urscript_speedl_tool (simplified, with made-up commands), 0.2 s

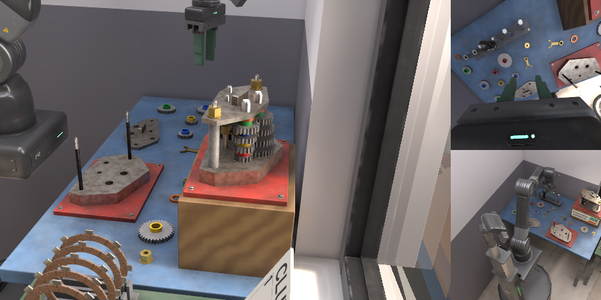R -38 314 1149, -1 100 0, -47 0 -88, 40. Base. Camera 566, 1 44 90, 100 -3 0

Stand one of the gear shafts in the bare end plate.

speedl(in_tool([0.214, -0.100, 0.159, -0.01, 0.01, 0.67]), a=5)
rq_move(168)
set_base([0.000, 0.000, 0.00])
